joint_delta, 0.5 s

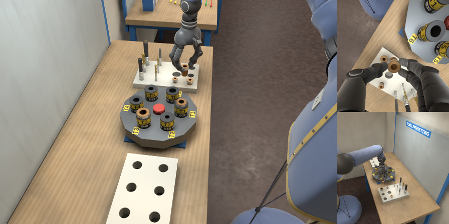R joints 130 51 -125 125 -73 17 115, 623 -305 152, 2 1 -100, 71 71 2, 26, tips 0 -24 176, 15 24 178, -15 25 178. Torso joints 614. Base. Camera 359 629 805, 25 -67 -70, -94 -34 0

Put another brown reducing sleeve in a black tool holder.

R491397561493523544609485t500511497i500492497m500491498 B500500500
